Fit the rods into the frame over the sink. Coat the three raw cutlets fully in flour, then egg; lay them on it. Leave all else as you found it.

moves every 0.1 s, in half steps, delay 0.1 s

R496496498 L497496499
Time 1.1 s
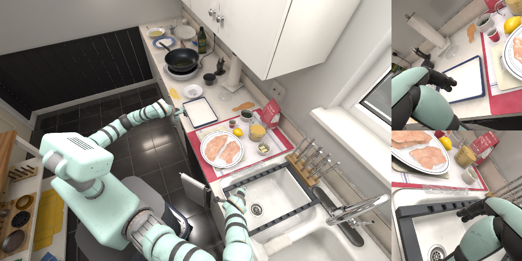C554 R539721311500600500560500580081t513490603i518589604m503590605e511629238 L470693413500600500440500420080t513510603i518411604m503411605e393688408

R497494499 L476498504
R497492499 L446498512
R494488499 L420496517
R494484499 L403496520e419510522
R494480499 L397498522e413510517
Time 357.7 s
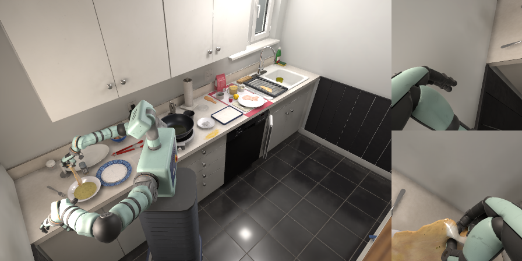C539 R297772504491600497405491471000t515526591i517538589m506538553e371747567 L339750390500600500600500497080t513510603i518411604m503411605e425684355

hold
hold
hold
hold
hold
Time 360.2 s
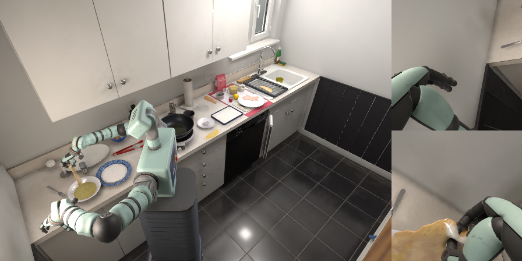C539 R297772504491600497405491471000t515526591i517538589m506538553e371747567 L339750390500600500600500497080t513510603i518411604m503411605e425684355

hold
hold
hold
hold
hold
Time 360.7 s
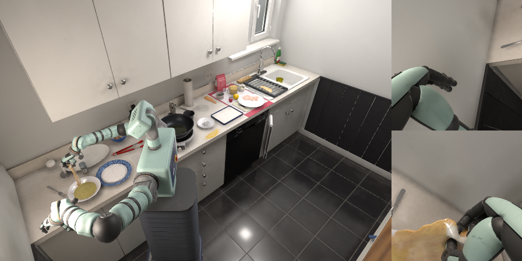C539 R297772504491600497405491471000t515526591i517538589m506538553e371747567 L339750390500600500600500497080t513510603i518411604m503411605e425684355

hold
hold
hold
hold
hold
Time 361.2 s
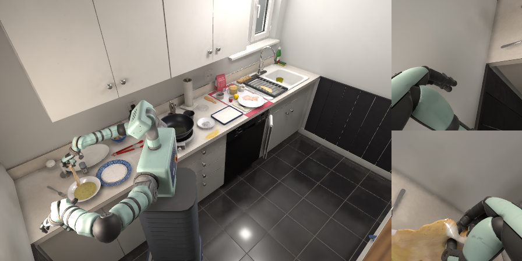C539 R297772504491600497405491471000t515526591i517538589m506538553e371747567 L339750390500600500600500497080t513510603i518411604m503411605e425684355

hold
hold
hold
hold
hold
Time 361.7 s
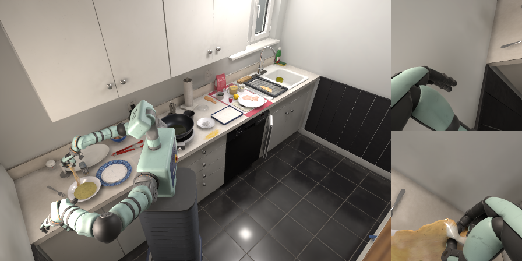C539 R297772504491600497405491471000t515526591i517538589m506538553e371747567 L339750390500600500600500497080t513510603i518411604m503411605e425684355

hold
hold
R502468501
R502438501500502500500
R505422503501504502500
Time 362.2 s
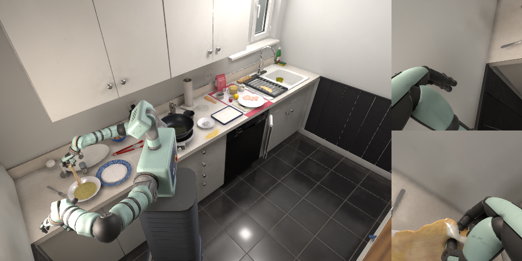C539 R297769504491600497405490471000t515526591i517538589m506538553e371746567 L339750390500600500600500497080t513510603i518411604m503411605e425684355

R507418502501504502500
R517418502501504502500
R528422503499504502500
R542430503
R555438504500502500500
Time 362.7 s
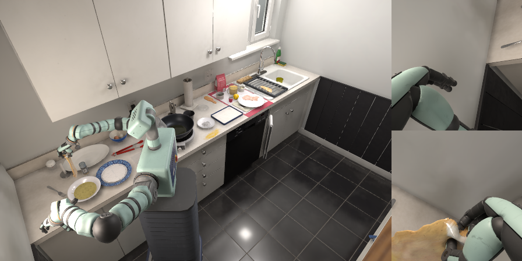C539 R300748504489599497404489475000t515526591i517538589m506538553e368734568 L339750390500600500600500497080t513510603i518411604m503411605e425684355

R563444504500502500500
R568450505500502500500
R569454504500504500500
R569456502
R559464503500502500500
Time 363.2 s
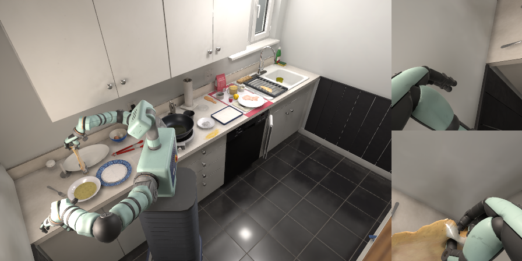C539 R317734504487599497404487477000t515526591i517538589m506538553e370724574 L339750390500600500600500497080t513510603i518411604m503411605e425684355

R542472503
R525482501
R511492501
hold
R502496501
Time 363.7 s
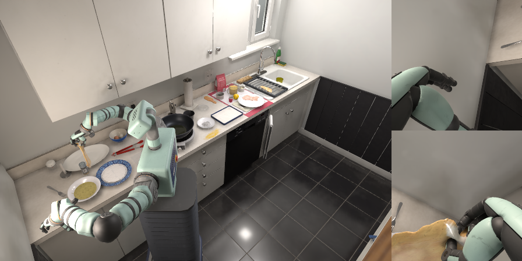C539 R326728504487599498403487478000t515526591i517538589m506538553e372717577 L339750390500600500600500497080t513510603i518411604m503411605e425684355

hold
hold
hold
hold
hold
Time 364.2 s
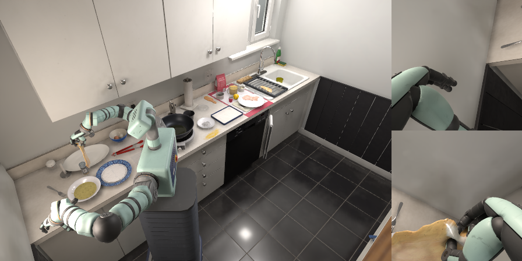C539 R326728504487599498403487478000t515526591i517538589m506538553e372717577 L339750390500600500600500497080t513510603i518411604m503411605e425684355

hold
hold
B499499500
B497497500
B493494500
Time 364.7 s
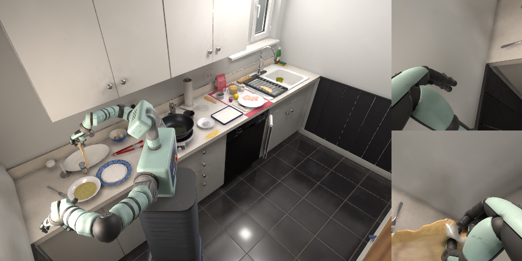C539 R326728504487599498403487478000t515526591i517538589m506538553e372717577 L339750390500600500600500497080t513510603i518411604m503411605e425684355

B489490500
R508494508499500502500 B484486500
B480482500
B476479500
B473476500
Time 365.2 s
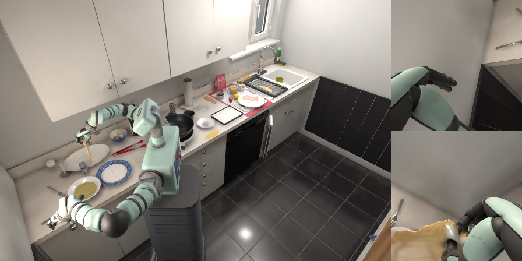C539 R333728510487599497403486478000t515526591i517538589m506538553e380717584 L346751396500600500600500497080t513510603i518411604m503411605e432684361

B469472500
B466469500
B462467500
B459464500
B457461500
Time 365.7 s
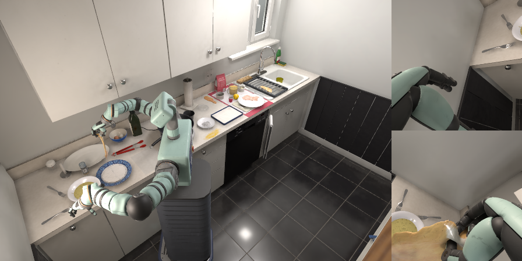C539 R352728526487599497403487478000t515526591i517538589m506538553e398717599 L365751412500600500600500497080t513510603i518411604m503411605e451684376

B455459500
B452458500
B450456500
B449454500
B448453501
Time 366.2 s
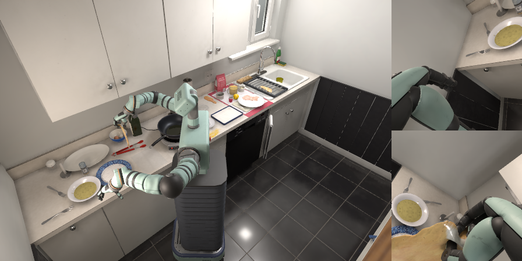C539 R379728548487599497403486478000t515526591i517538589m506538553e425717621 L392750434500600500600500497080t513510603i518411604m503411605e477684399

B447453501
B446452500
B446452500
B447452500
B447453500
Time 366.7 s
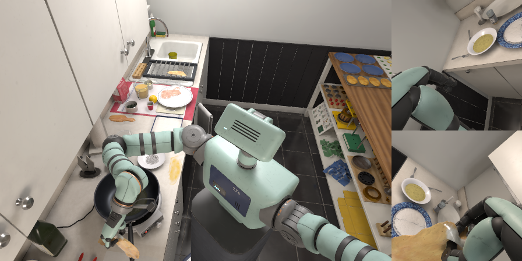C545 R444691327492599489445486418000t515526591i517538589m506538553e427680412 L532714253500600500575500566080t513510603i518411604m503411605e619648286

B447453500
B448454500
R503496504 B450456500
B452457500
B455459500
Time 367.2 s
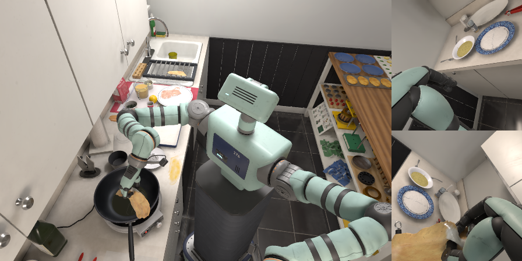C545 R449691366492599489445486418000t515526591i517538589m506538553e432681451 L537714292500600500575500566080t513510603i518411604m503411605e623647325

B457461500
B459463500
B461466500
B465469500
B468472500
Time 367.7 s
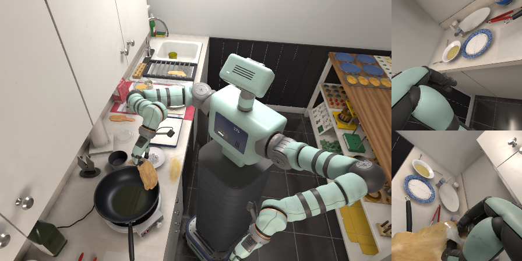C545 R452691398492599489445486418000t515526591i517538589m506538553e436681482 L540714324500600500575500566080t513510603i518411604m503411605e627647357

B472475500
B476478500
B480482500
B483485500
B487489500
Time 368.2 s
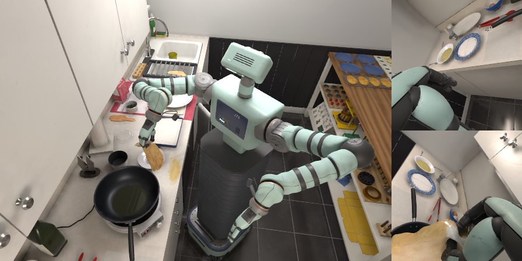C545 R455691419492599488445486418000t515526591i517538589m506538553e438681502 L543713344500600500575500566080t513510603i518411604m503411605e629647377

B492493500
B496496500
hold
B499500500
B499499500
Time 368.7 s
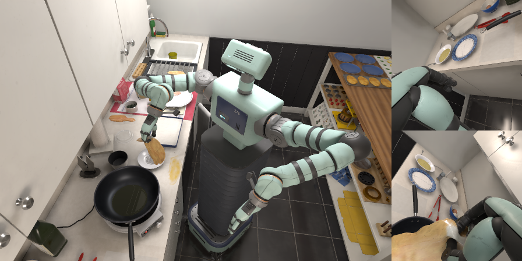C545 R456691424492599489445486418000t515526591i517538589m506538553e439681508 L544713350500600500575500566080t513510603i518411604m503411605e630647382

R503496504 B498498500
B497497500
B496496500
B495496500
B495496500
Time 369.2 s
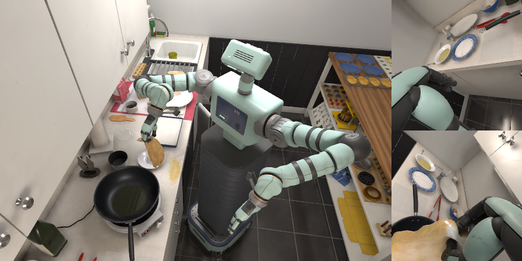C545 R456691425492599489445486418000t515526591i517538589m506538553e439680510 L544714351500600500575500566080t513510603i518411604m503411605e630648384

B495495500
B494494500
B493494500
B493494500
B493494500
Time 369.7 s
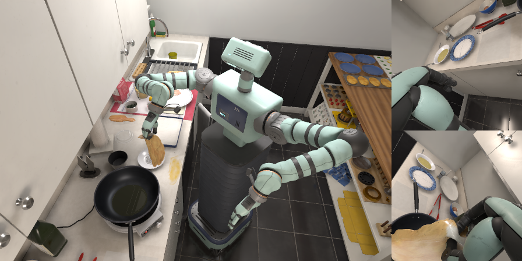C545 R456691429492599489445487418000t515526591i517538589m506538553e440681514 L544714355500600500575500566080t513510603i518411604m503411605e630647388

B493494500
B492493500
B492493500
B492493500
B492493500
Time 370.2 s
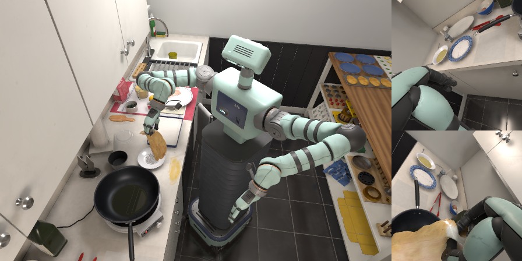C545 R457691435492599489445486418000t515526591i517538589m506538553e440680519 L545714361500600500575500566080t513510603i518411604m503411605e631647394

B493493500
B493493500
B493494501
B493494500
B494494500
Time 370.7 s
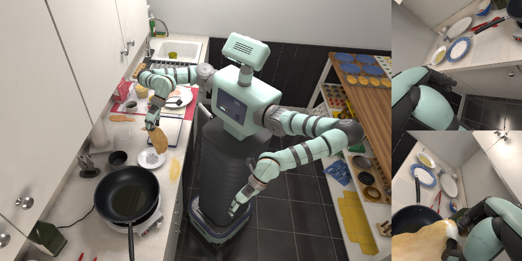C545 R458691440492599489445486418000t515526591i517538589m506538553e441681525 L546714366500600500575500567080t513510603i518411604m503411605e632647399

B494495500
B494495500
B495496500
B496496500
B497497500
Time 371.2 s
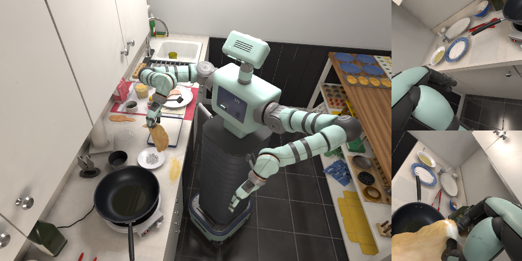C545 R458691445492599489445486418000t515526591i517538589m506538553e441681529 L546714371500600500575500566080t513510603i518411604m503411605e632647404

B497497500
hold
B499499500
hold
hold
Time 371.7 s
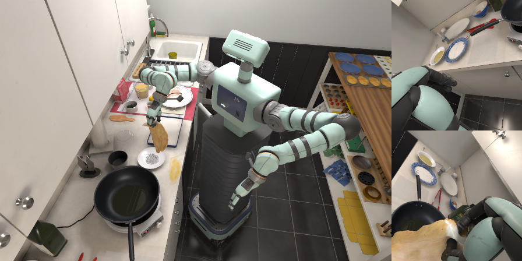C545 R458691447492599489445486418000t515526591i517538589m506538553e442681531 L546714373500600500575500566080t513510603i518411604m503411605e632647405

B499500500
hold
B499499500
hold
B499499500
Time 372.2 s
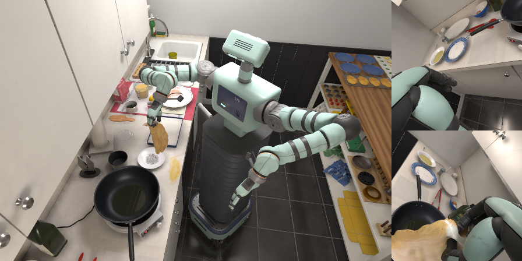C545 R459691447492599489445486418000t515526591i517538589m506538553e442680532 L547714373500600500575500566080t513510603i518411604m503411605e633648406

B498498500
B498498500
B498498500
B497498500
B497498500
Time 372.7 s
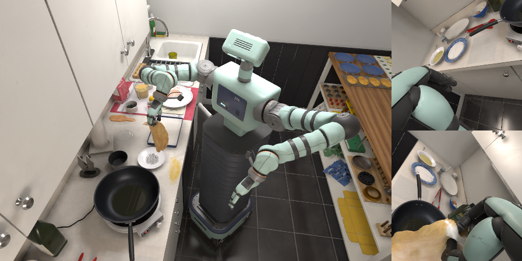C545 R459691448492599489445486418000t515526591i517538589m506538553e442680533 L546714374500600500575500566080t513510603i518411604m503411605e633647407

B497497500
B497497500
B497497500
B497497500
B497497500
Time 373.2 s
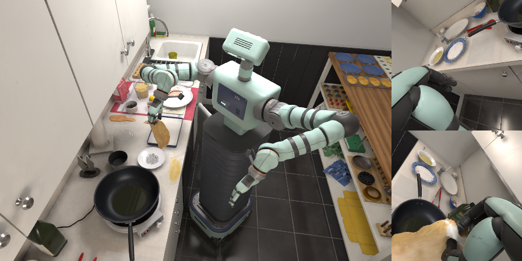C545 R459691450492599489445486418000t515526591i517538589m506538553e442680535 L547714376500600500575500566080t513510603i518411604m503411605e633647409

B497497500
B501501500
B506505499
B509508500
hold
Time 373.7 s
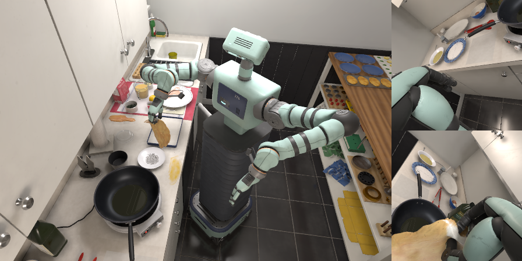C545 R459691451492599488445486418000t515526591i517538589m506538553e442681534 L547713377500600500575500567080t513510603i518411604m503411605e633647409

hold
hold
hold
hold
hold
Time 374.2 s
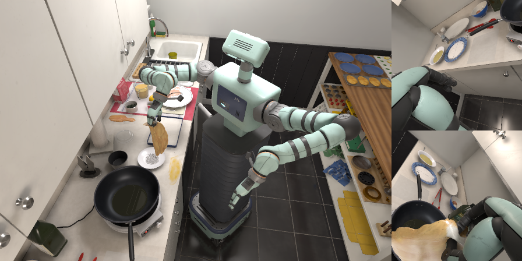C545 R459691448492599489445486418000t515526591i517538589m506538553e442680533 L547714374500600500575500567080t513510603i518411604m503411605e633648407

hold
hold
hold
hold
hold
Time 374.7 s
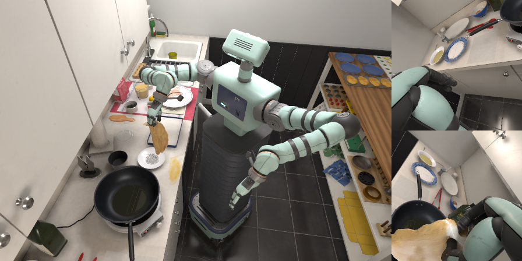C545 R459691447492599489445487417000t515526591i517538589m506538553e442681532 L547714374500600500575500567080t513510603i518411604m503411605e633647407

hold
hold
hold
hold
B501501500
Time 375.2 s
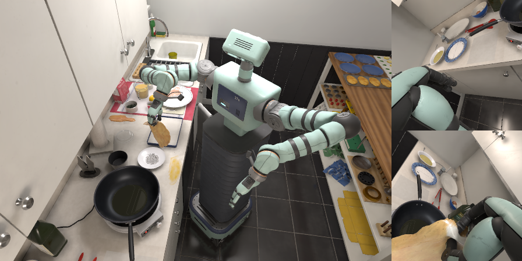C545 R459691448492599489445486417000t515526591i517538589m506538553e442680532 L547714374500600500575500567080t513510603i518411604m503411605e633647407

B502502500
B503503500
B504503500
B500500500
hold
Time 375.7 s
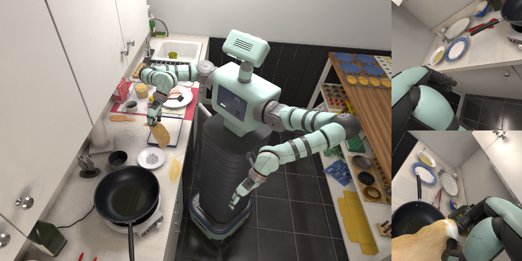C545 R459691446492599489445486417000t515526591i517538589m506538553e442681531 L547714373500600500575500567080t513510603i518411604m503411605e633647406

hold
hold
hold
hold
hold
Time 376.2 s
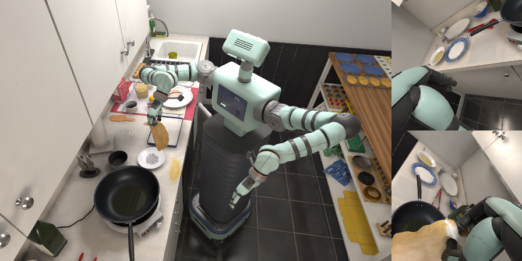C545 R459691448492599489445486418000t515526591i517538589m506538553e442680531 L547713374500600500575500567080t513510603i518411604m503411605e633647406

hold
hold
hold
hold
hold
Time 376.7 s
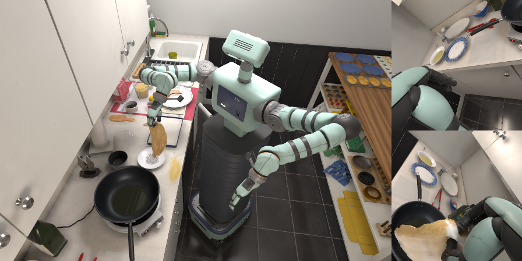C545 R459691447492599489445486417000t515526591i517538589m506538553e442680531 L547714373500600500575500567080t513510603i518411604m503411605e633648406

hold
hold
hold
hold
hold
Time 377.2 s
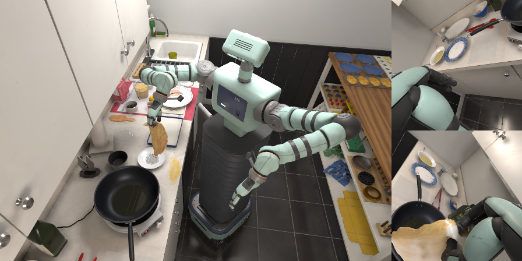C545 R459691447492599489445486417000t515526591i517538589m506538553e442681531 L547714373500600500575500567080t513510603i518411604m503411605e633647406

hold
hold
hold
hold
hold
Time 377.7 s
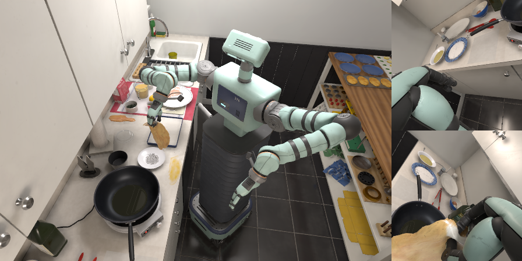C545 R459691447492599489445486417000t515526591i517538589m506538553e442680531 L547714373500600500575500567080t513510603i518411604m503411605e633647406

hold
hold
hold
hold
hold
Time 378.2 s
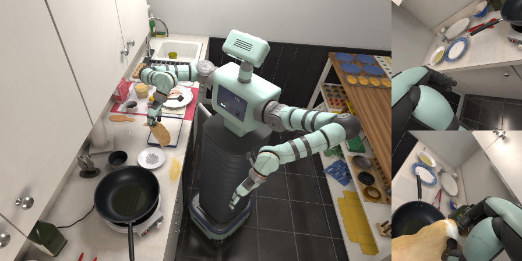C545 R459691447492599489445486417000t515526591i517538589m506538553e442680531 L547714373500600500575500567080t513510603i518411604m503411605e633647406

hold
hold
hold
hold
hold
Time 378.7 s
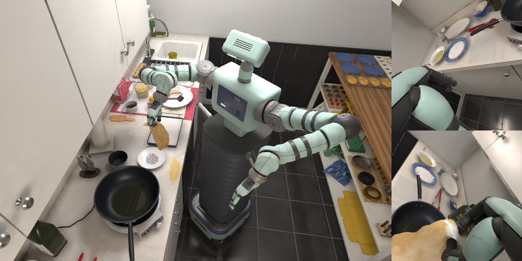C545 R459691447492599489445486417000t515526591i517538589m506538553e442680531 L547714373500600500575500567080t513510603i518411604m503411605e633647406

hold
hold
hold
hold
B498502500
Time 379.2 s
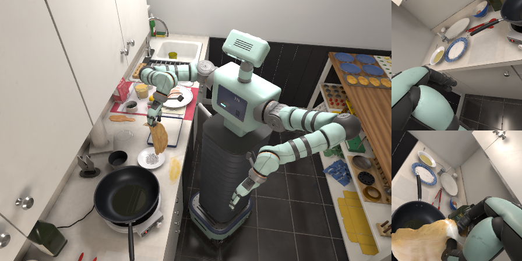C545 R459691447492599489445486417000t515526591i517538589m506538553e442680531 L547714373500600500575500567080t513510603i518411604m503411605e633647406

B492509500
B485516500
B484517500
B490510500
B493500500
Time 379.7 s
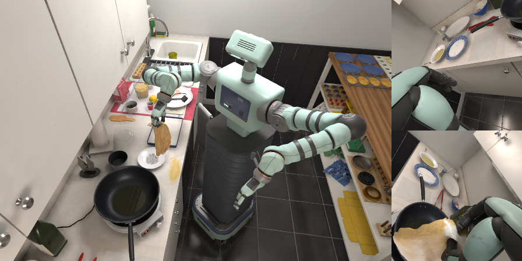C545 R465691447492599489445486418000t515526591i517538589m506538553e449680531 L553714373500600500575500567080t513510603i518411604m503411605e641648405

B488489500
B478479500
B469471500
B462465500
B457462501
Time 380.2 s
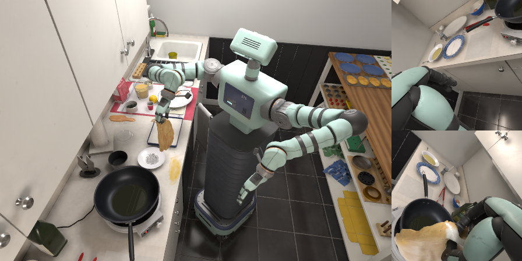C545 R466692456493599489445487418000t515526591i517538589m506538553e451681544 L554715382501600501575499567080t513510603i518411604m503411605e642646418

B456461501
B457462500
B460465500
B467470500
B475477500
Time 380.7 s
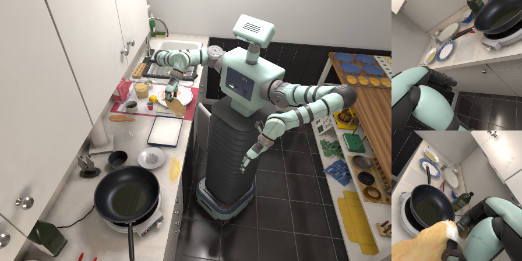C545 R474690491492599488445486417000t515526591i517538589m506538553e455681574 L562713417500600500574500567080t513510603i518411604m503411605e647647449

B485486500
hold
hold
hold
hold
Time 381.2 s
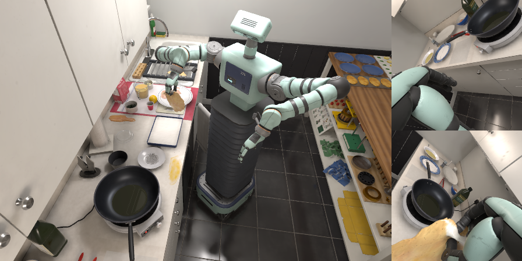C545 R473691501492599488445486417000t514526591i517538589m506538553e456680583 L562713427500600500574500567080t513510603i518411604m503411605e648648459

hold
hold
hold
hold
hold
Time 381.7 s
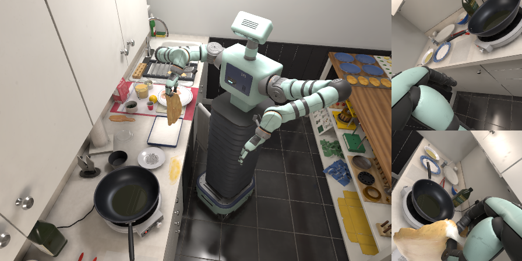C545 R473691500492599489445486417000t515526591i517538589m506538553e456680584 L561713426500600500574500567080t513510603i518411604m503411605e648647459

hold
hold
hold
hold
hold
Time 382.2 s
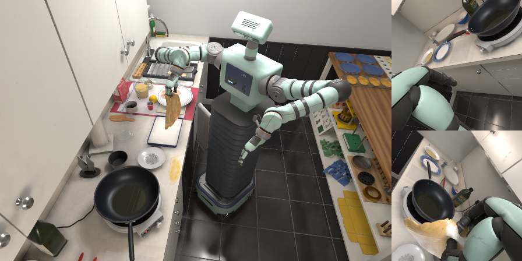C545 R473691499492599489445487417000t515526591i517538589m506538553e456681584 L562714425500600500574500567080t513510603i518411604m503411605e648647459

hold
hold
hold
hold
hold
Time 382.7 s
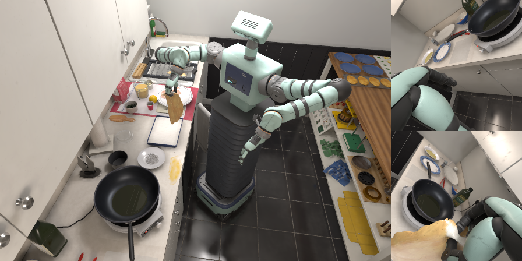C545 R473691499492599489445486417000t515526591i517538589m506538553e456681584 L562714426500600500574500567080t513510603i518411604m503411605e648647459

hold
hold
hold
hold
hold
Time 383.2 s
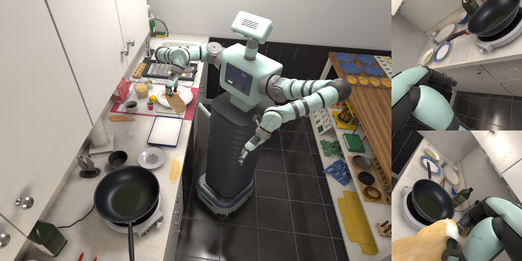C545 R474691499492599489445486417000t515526591i517538589m506538553e456680584 L562714425500600500574500567080t513510603i518411604m503411605e648647459

hold
hold
hold
hold
hold
